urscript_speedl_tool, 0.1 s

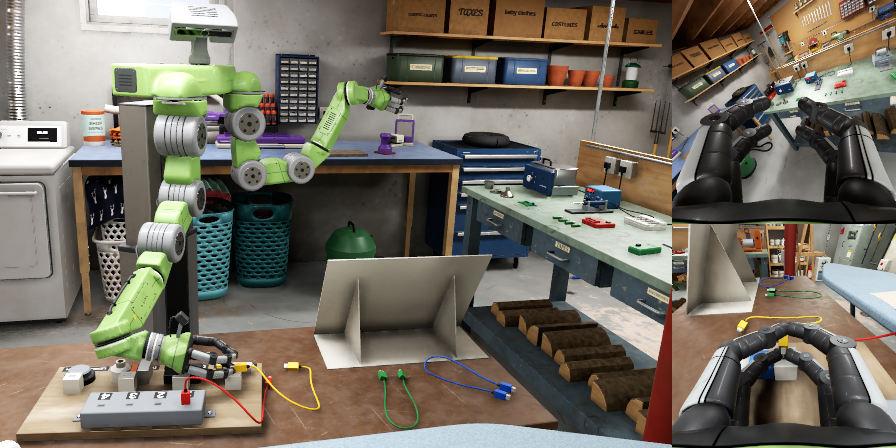R -204 644 1209, 97 22 11, 12 -2 -99, 0, tips 18 -1 142, 18 9 143, -18 7 145, -18 -9 145. L 236 142 2298, 75 10 65, 53 47 -70, 29, tips 18 23 147, 18 -23 146, -18 -23 146, -18 23 146. Base. Camera 726, 1 26 97, 100 -4 0

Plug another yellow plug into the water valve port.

speedl(in_tool([0.033, 0.000, -0.012, 0.00, 0.00, 0.00]), a=5) # right
rq_move(255) # right
set_thumb([0.000, -0.052, 0.049]) # right
set_index([0.000, 0.071, 0.079]) # right
set_middle([0.000, 0.060, 0.069]) # right
set_ring([0.000, -0.061, 0.066]) # right
speedl(in_tool([0.004, 0.006, -0.003, 0.00, 0.00, 0.00]), a=5) # left
rq_move(196) # left
set_thumb([0.000, 0.000, 0.000]) # left
set_index([0.000, 0.000, 0.000]) # left
set_middle([0.000, 0.000, 0.000]) # left
set_ring([0.000, 0.000, 0.000]) # left
set_base([0.000, 0.000, 0.00])
